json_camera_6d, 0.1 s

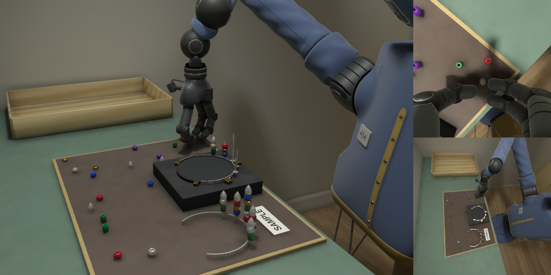R -29 5 1209, 0 93 37, 50 -32 81, 16, tips 0 -20 158, 15 19 160, -15 19 160. Base. Camera 1262, 0 -93 -37
{"arm": {"position": [-0.029, 0.005, 1.209], "rotation": [-0.867, -0.184, 0.463, 0.498, -0.320, 0.806], "gripper": 0.016, "thumb": [0.000, -0.020, 0.158], "index": [0.015, 0.019, 0.160], "middle": [-0.015, 0.019, 0.160]}, "base": [0.000, 0.000, 0.000]}

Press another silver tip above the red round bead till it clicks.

{"arm": {"position": [-0.031, 0.015, 1.213], "rotation": [-0.867, -0.184, 0.464, 0.499, -0.319, 0.806], "gripper": 0.006, "thumb": [0.000, -0.015, 0.158], "index": [0.015, 0.014, 0.160], "middle": [-0.015, 0.014, 0.160]}, "base": [0.000, 0.000, 0.000]}
